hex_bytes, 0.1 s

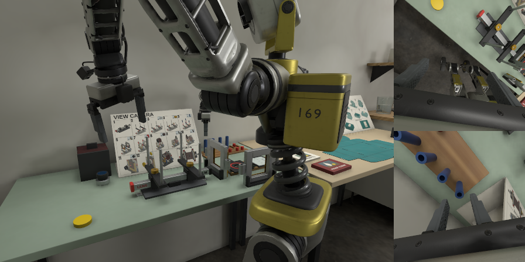R 48 323 1241, 0 100 0, -3 0 -100, 40. L -186 128 559, 3 97 26, 59 -23 77, 110. Base. Camera 450, 0 24 97, 100 1 0

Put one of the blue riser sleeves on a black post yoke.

8017FF847800800800A23800800800800800800000800800800
